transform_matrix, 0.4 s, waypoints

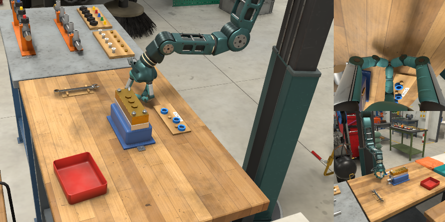R 474 68 17, 0 0 -100, -100 0 0, 8, tips 0 -12 136, 11 6 136, -10 6 136. Base. Camera 582 1321 807, -14 -82 -55, -99 10 9
matrix: -0.001 -1.000 -0.005 0.474 -1.000 0.001 0.003 0.068 -0.003 0.005 -1.000 0.017; gripper: 0.008; thumb: 0.000 -0.012 0.136; index: 0.011 0.006 0.136; middle: -0.010 0.006 0.136
base: 0.000 0.000 0.000

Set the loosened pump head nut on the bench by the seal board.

matrix: -0.004 -1.000 -0.005 0.474 -1.000 0.004 0.002 0.068 -0.002 0.005 -1.000 -0.001; gripper: 0.007; thumb: 0.000 -0.012 0.137
